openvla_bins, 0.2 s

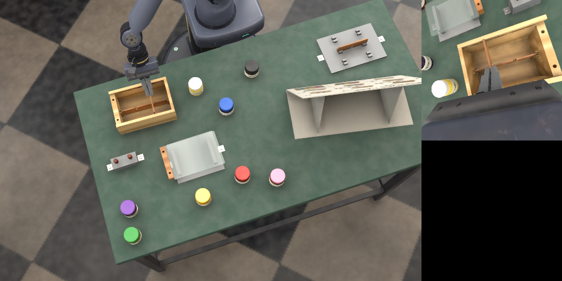R -216 -170 1725, 18 77 62, -96 26 -4, 3. Base. Camera 1652, -5 -33 -94

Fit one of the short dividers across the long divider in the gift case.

129 131 138 128 128 128 0 128 128 128
